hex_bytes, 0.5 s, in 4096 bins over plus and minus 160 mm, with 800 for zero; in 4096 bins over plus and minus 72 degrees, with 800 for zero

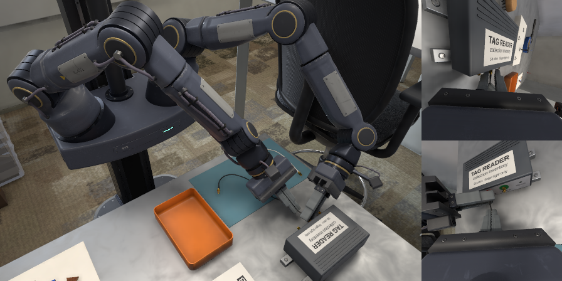R 192 621 452, 61 72 -33, -75 39 -53, 1. L 219 616 422, -55 58 -60, -49 -80 -34, 13. Base. Camera 662, -1 66 75, 100 2 0

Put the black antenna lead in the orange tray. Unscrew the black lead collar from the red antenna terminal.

801801802800800800FFF7EF817819CCB7F68DADE8801801801
